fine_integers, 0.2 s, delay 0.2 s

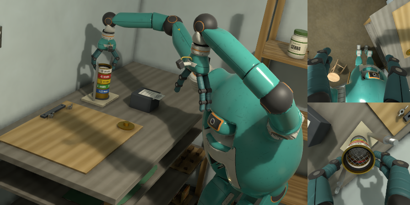R 254 -747 973, -1 -1 -100, 98 -21 0, 70, tips 0 -46 145, 12 41 147, -12 42 147. L 423 121 1205, 0 0 -100, 0 -100 0, 126, tips 0 75 145, 12 -74 147, -12 -74 147. Base. Camera 1378 1222 1774, -55 -74 -39, -83 53 15
25361,-74701,97315,24396,19683,-201,7020,0,-4585,14548,1151,4135,14663,-1151,4153,14665,42305,12061,120468,31401,8,22,12610,0,7514,14544,1151,-7404,14656,-1152,-7404,14655,0,0,0

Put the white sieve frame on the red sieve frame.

25368,-74711,97763,24393,19690,-203,7968,0,-5147,14551,1151,4669,14667,-1151,4687,14670,42328,12051,120457,31401,9,22,12610,0,7514,14544,1152,-7404,14655,-1152,-7404,14655,-2,-2,0
